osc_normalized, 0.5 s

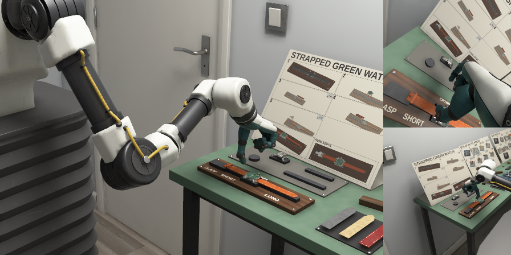R 462 -373 61, 0 -2 -100, 100 -9 1, 38, tips 16 8 120, 16 78 110, 7 44 75, -10 40 66, -21 39 59. Base. Camera -595 -1066 631, 71 61 -37, 66 -75 2

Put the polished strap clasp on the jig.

[0.492, 0.016, -0.001, -0.049, -0.006, 0.004, 0.75, 0.015, 0.112, -0.042, 0.011, -0.069, 0.001, 0.000, 0.000, 0.000, 0.000, 0.000, 0.000, 0.000, 0.000, 0.000, 0.000, 0.000, 0.000]
